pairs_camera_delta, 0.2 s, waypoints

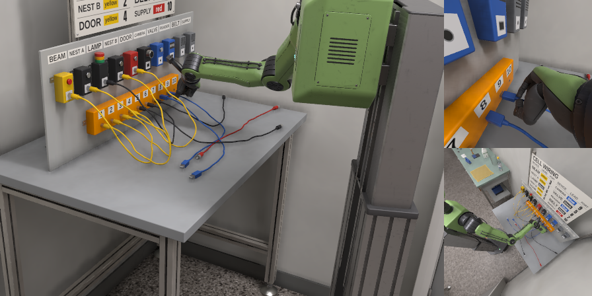R -161 -181 1906, -50 68 54, 39 -37 84, 0, tips 15 37 105, 19 53 108, 7 44 68, -10 42 60. Base. Camera 676, 6 -92 -40

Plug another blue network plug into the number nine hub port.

position x=-4 y=-1 z=-2 rotation rx=+0.0 ry=+0.2 rz=-0.5 thumb thumb_x=+4 thumb_y=+2 thumb_z=-2 index index_x=+0 index_y=-1 index_z=-3 middle middle_x=-1 middle_y=+0 middle_z=+1 ring ring_x=+0 ring_y=-1 ring_z=+3 | base forward=+0 left=+0 turn_left=+0.1
